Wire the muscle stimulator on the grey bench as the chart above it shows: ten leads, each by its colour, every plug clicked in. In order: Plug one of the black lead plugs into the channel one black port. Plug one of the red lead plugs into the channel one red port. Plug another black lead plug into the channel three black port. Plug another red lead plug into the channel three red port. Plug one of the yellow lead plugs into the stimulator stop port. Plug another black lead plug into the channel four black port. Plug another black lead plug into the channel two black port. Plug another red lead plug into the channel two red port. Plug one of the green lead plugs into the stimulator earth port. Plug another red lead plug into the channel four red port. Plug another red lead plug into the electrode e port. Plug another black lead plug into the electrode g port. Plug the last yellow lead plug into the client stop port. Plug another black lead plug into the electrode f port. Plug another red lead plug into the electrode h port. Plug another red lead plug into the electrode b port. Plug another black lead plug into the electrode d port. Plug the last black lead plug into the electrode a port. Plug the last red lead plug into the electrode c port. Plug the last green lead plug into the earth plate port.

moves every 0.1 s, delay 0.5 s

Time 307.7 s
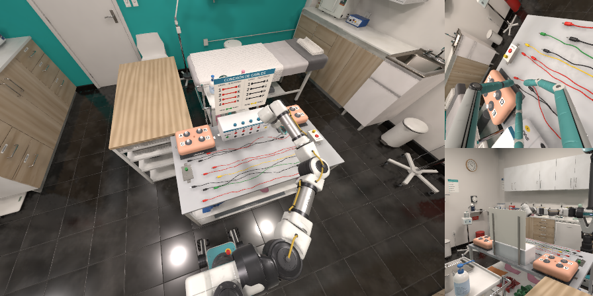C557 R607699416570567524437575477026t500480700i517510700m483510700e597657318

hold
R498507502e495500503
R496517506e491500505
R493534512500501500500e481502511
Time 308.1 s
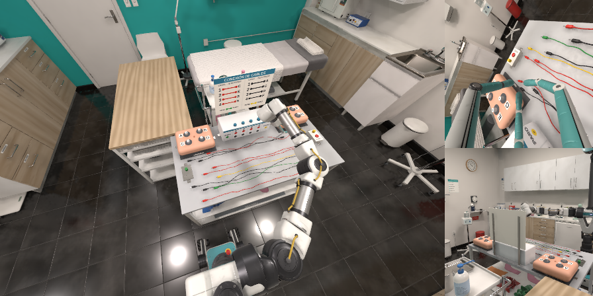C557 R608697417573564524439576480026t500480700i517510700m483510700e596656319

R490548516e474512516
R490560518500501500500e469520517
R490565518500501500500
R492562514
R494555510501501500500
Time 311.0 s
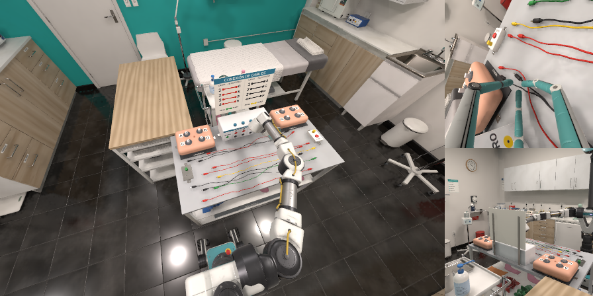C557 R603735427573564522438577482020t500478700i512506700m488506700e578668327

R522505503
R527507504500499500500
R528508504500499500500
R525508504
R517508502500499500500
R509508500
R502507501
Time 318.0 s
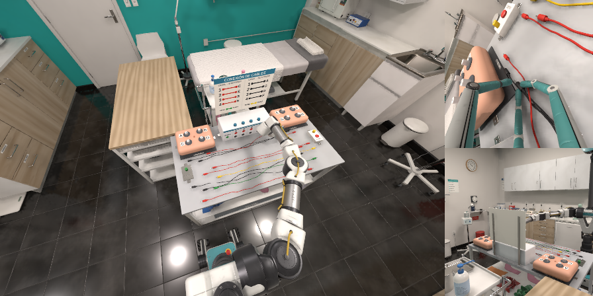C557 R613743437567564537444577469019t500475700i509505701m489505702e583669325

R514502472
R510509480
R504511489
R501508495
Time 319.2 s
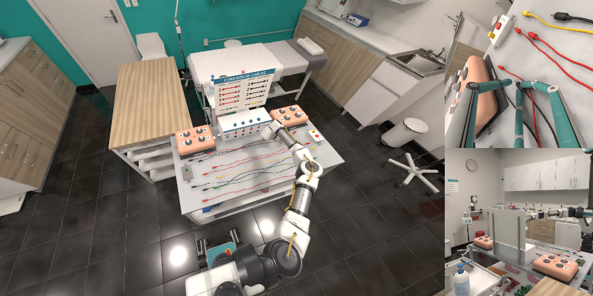C557 R619742427567564537444577469019t500475700i509506701m489507702e597667318

Ri504503500m498502500
Ri502502500m500501500
Ri501501501m502500501
Rm504499501
Rm505498501
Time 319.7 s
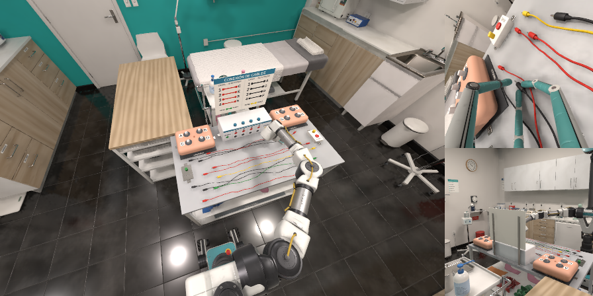C557 R619742427567564537444577469024t500475700i512507701m486508702e597667318

Rm504499500
Rm500500499
Ri500502501m497501499
Ri500503502m496502499
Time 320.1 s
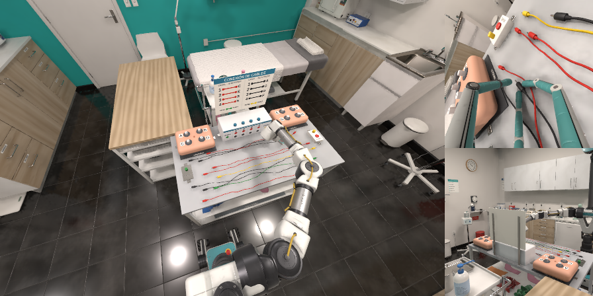C557 R619742427567564537444577469025t500475700i513507700m486508702e597667318

Ri500502501
Ri501502499m499500499
R500497499i503502499
R500494499m500500499
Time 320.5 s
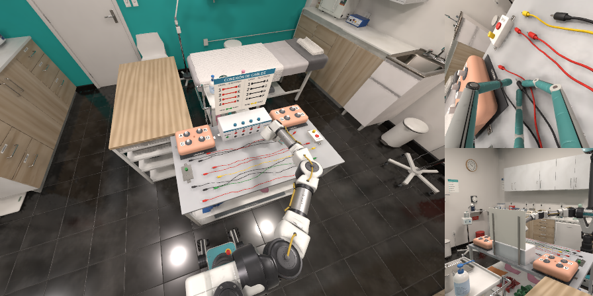C557 R619742427567564537444577469023t500475700i513507701m489507702e597667318

R496489497i502502500m499500499
R490485493
R482484489i500500499
R474485485
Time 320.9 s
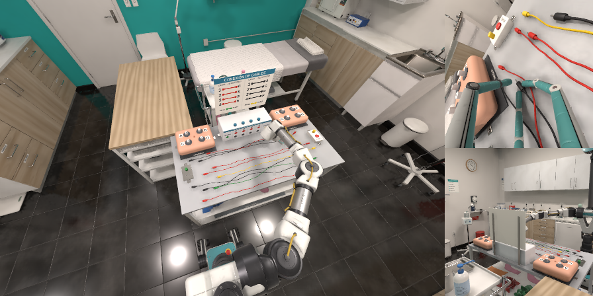C557 R619742427567564537444577468025t500475700i513507700m486508701e597667318

R471487483
R474490484
R481492488
hold
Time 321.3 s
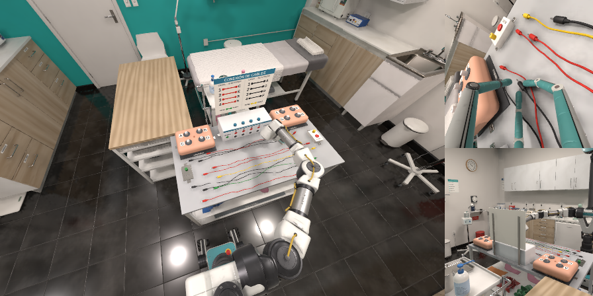C557 R616739425567564537444577469027t500475700i515509700m485508700e598665317

hold
hold
hold
hold
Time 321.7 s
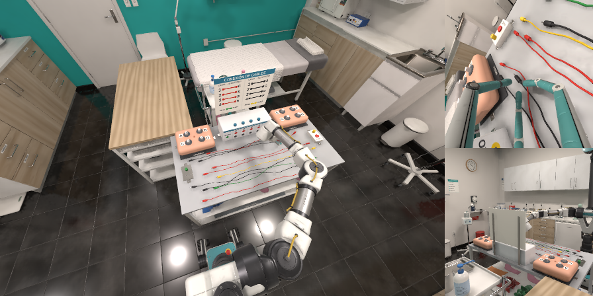C557 R608736421567564537444577469027t500475700i515509699m485508700e599664316

Rt500502500i496498500m504498500
hold
Ri497498500
hold
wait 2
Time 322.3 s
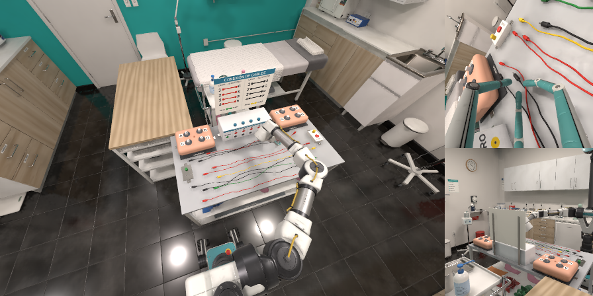C557 R607735420567564537444577469027t500475700i515509699m485508700e599664316

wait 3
R503500501500501500500
R508503504500503500500
R515507509500505500500
R519509512500506500500
R520510512501506500500
R518511510501505500500
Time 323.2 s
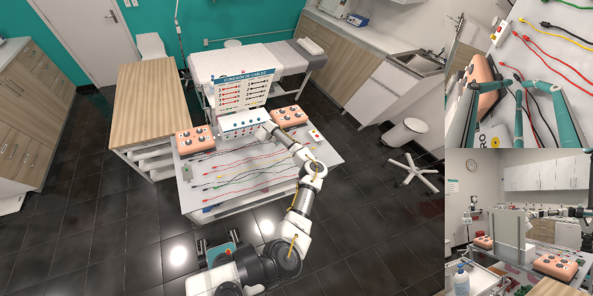C557 R607735420567564537444577469020t500477700i511507699m489506700e599664316

R512510506
R506509502
R502508500
R501505499
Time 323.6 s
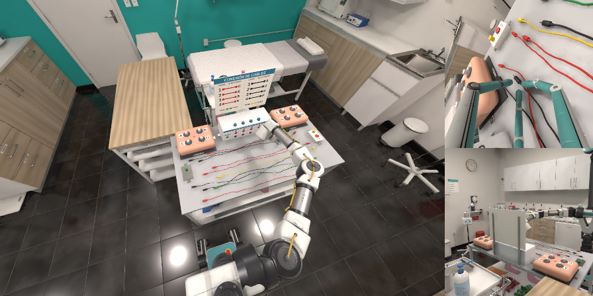C557 R612738423569565533442576471020t500477700i511507699m489506700e595666319

R500502499
R500501499
hold
Rm499501500
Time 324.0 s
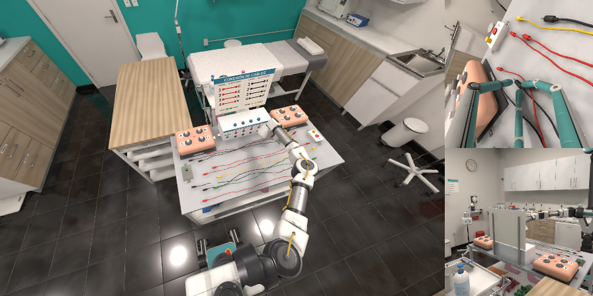C557 R616742425570565531441576474020t500477700i511507699m489506700e592668320

hold
Rm498502500
Rm498503500
Ri496500501m504500501
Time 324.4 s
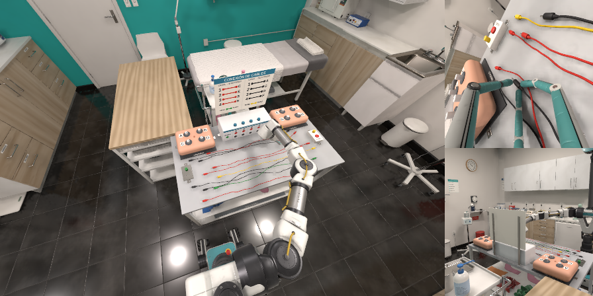C557 R616743426570564531441577474019t500477700i511504699m489506700e592668321

Rm504500501
Ri496500501
Ri495501501m504500501
Ri494503501m505500501
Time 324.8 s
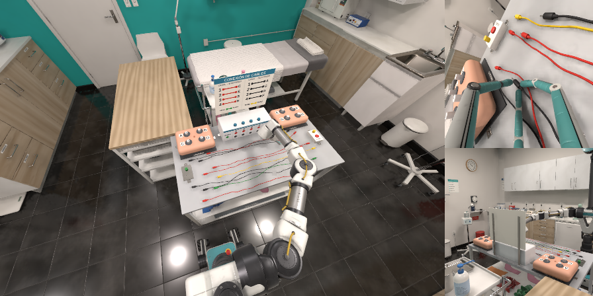C557 R617743426570564531441577474019t500477700i511504699m489506699e592668321

Ri493503500m505500500
Ri492502499m508499498
Ri492502498m508500498
Ri493503498
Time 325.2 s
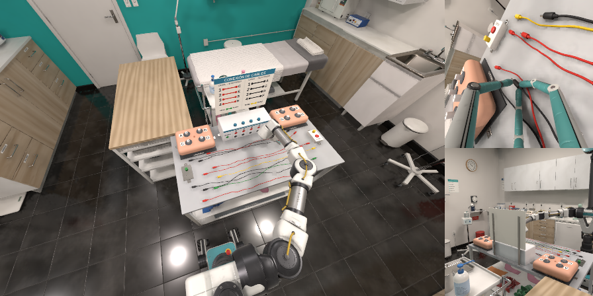C557 R617743426570564531441577474015t500477700i509502700m491505700e592668321

Ri495504499
hold
Ri495504498m506500498
hold
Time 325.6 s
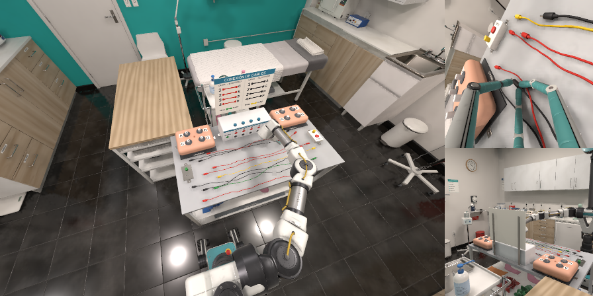C557 R617743426570564531441577474014t500477700i508502701m492504701e592668321

hold
R500497498
R498493498
R493481496500499500500
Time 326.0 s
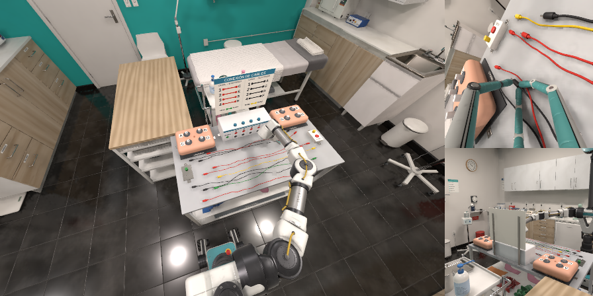C557 R617743426570564531441577474014t500477700i508502701m492504701e592668321

R485469495500497500500
R481464493500493500500
R480467492500491500500
R486478493500493500500
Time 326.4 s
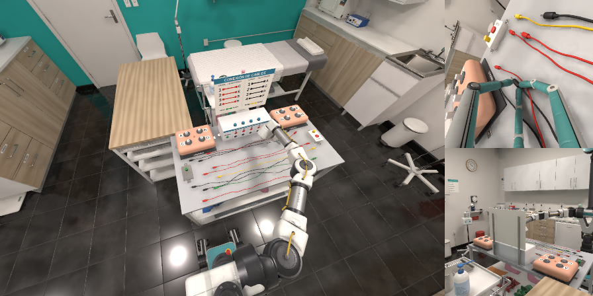C557 R617743426570564531441577474014t500477700i508503700m492505701e592668321

R491487495
hold
hold
hold
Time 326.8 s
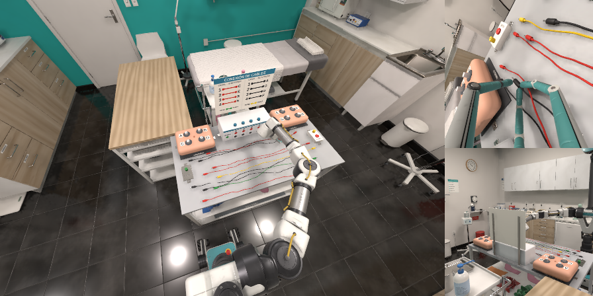C557 R612735425568564534442577471015t500477700i508505700m493506701e597664318

hold
hold
hold
hold
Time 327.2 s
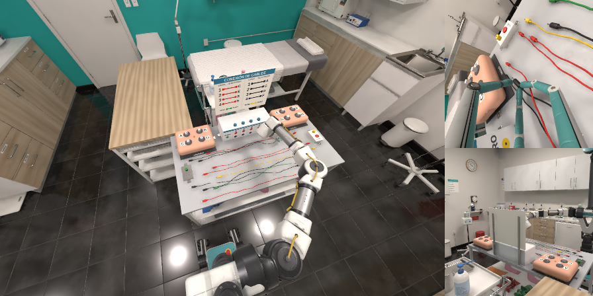C557 R609731424567564538444576469015t500477700i508505700m493506701e598662317

hold
hold
R495495497500497500500
R489490495500493500500
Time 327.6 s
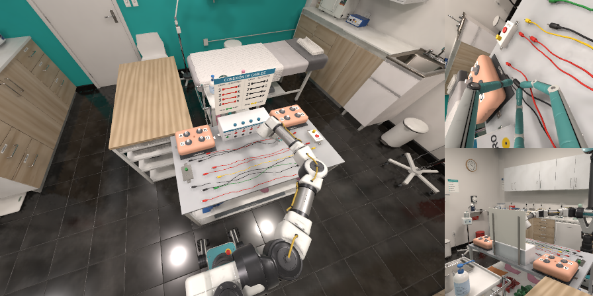C557 R609731424567564537444576469015t500477700i508505700m493506701e598662317

R479483492500488500500
R470477489500483500500
R461473486500479500500e522489483
R455473484500476500500e523489481
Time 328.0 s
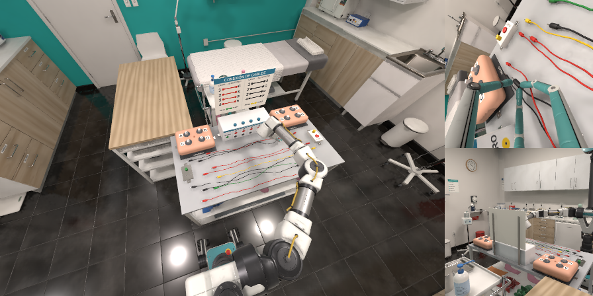C557 R609731424567564538444576469015t500477700i508505700m493506701e599662316

R452475483500475500500e521490481
R450479483500474500500
R449482484500474500500
R448485485500474500500
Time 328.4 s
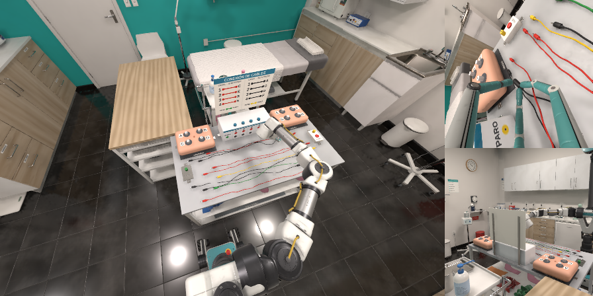C557 R602726422561564547449576461015t500477700i508505700m493506701e605660312

R447488486500474500500
R447491486500474500500
R447495486500474500500
R447499488500474500500e506500494
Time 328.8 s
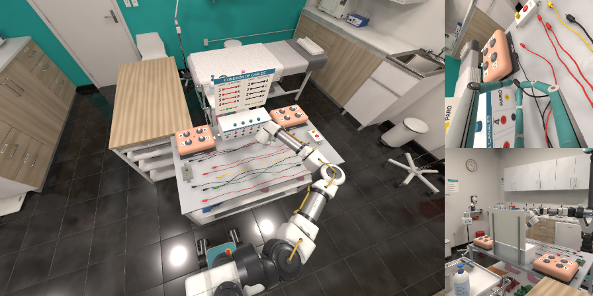C557 R585719419545564562462577448015t500477700i508505700m493506701e612657306

R447504489500474500500e504501496
R447509491500474501500e502502498
R449515492500474501500
R451521494500474501500
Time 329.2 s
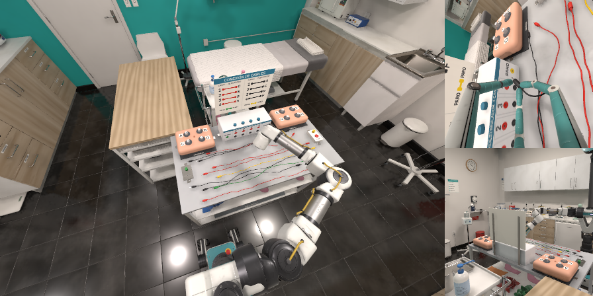C557 R567716416525564572479577439015t500477700i508505700m493506701e615657303

R455528497500475500500
R460532501500477500500
R467535503500483500500
R474534504501488501500
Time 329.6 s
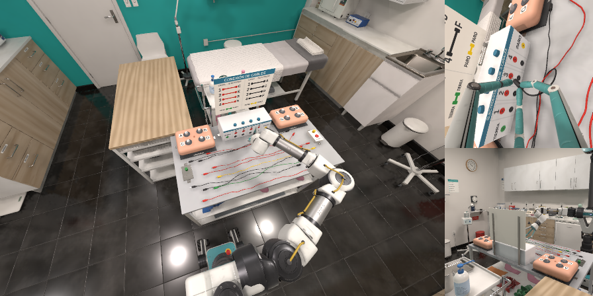C557 R548717412504564576497577436015t500477700i508505700m493506701e616657302

R481528503501493501500
R488520502
R493511500e495502505
hold
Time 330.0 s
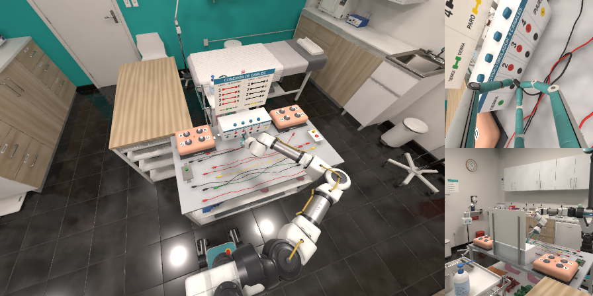C557 R533727412483565574515576437015t500477700i508505700m493506701e613661305

R499500499
hold
hold
hold
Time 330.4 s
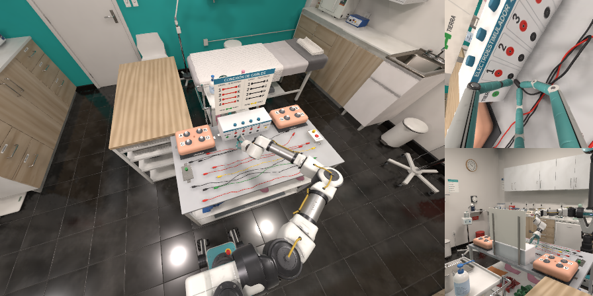C557 R526736413477564573520577439015t500477700i508505700m493506701e611664307

hold
R500499499
hold
hold
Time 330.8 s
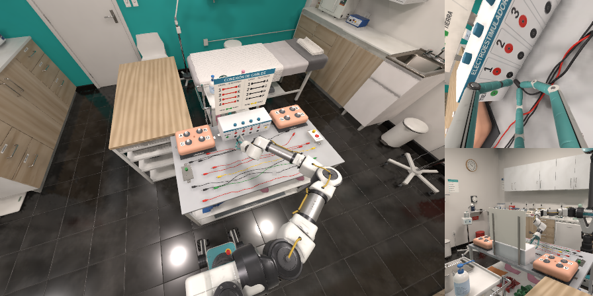C557 R526737413476564573519577439015t500477700i508505700m493506701e611663307

R499498499501500500500
R499498500503500501500
R498497502504500501500
R498497503504501501500
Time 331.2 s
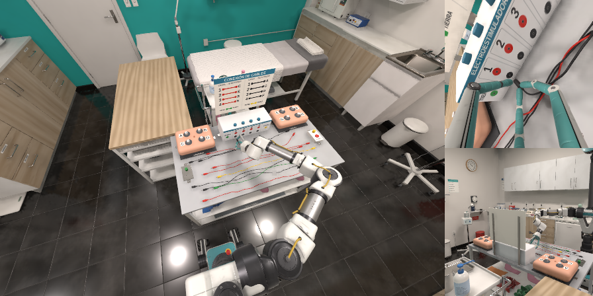C557 R526737413476564573519577439015t500477700i508505700m493506701e611663307

R497498505
R496499505
R496500505
R496501503
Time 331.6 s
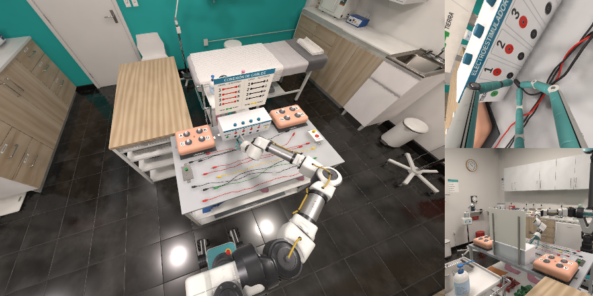C557 R526737414476562574519578441015t500477700i508505700m493506701e611663307

R496501503
R497502502
R498501503
R498499503
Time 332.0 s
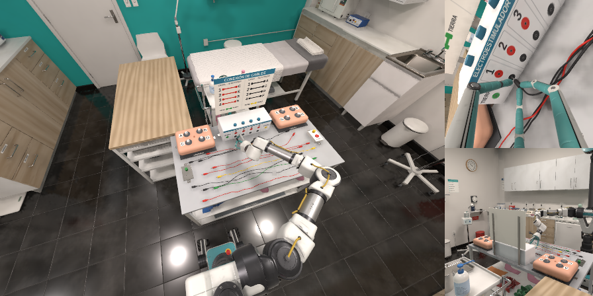C557 R525736416476561576518580442015t500477700i508505700m493506701e610664308

R498498503
R498497503
hold
hold
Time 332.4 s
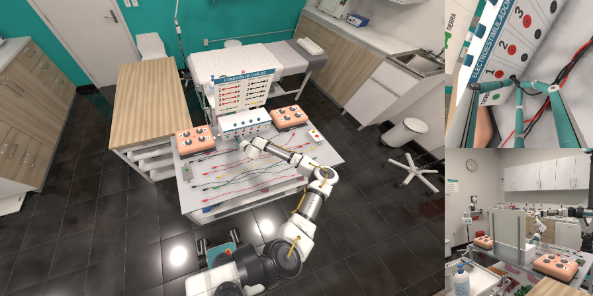C557 R525737417476561576518580442015t500477700i508505700m493506701e609665309

R499498501
hold
hold
R498498502
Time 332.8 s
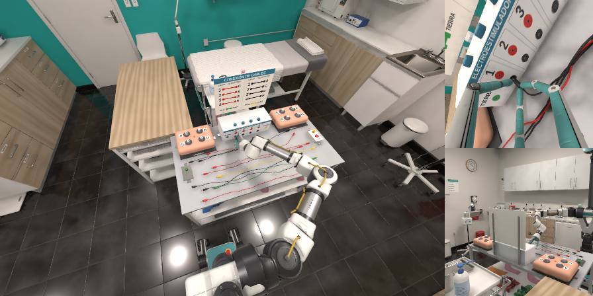C557 R524737418476561576518580442016t500477700i508506700m493508701e608665310

R498497503
R497496505
R497495506
R496495508
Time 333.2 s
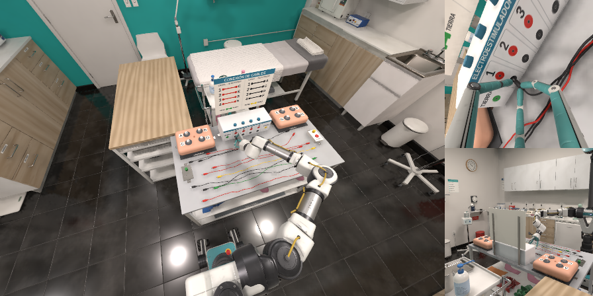C557 R524737419476561576518579442017t500477700i508507700m493508701e608665310

R496495508
R496495510
R496495511
R496495511i495494498m506492498
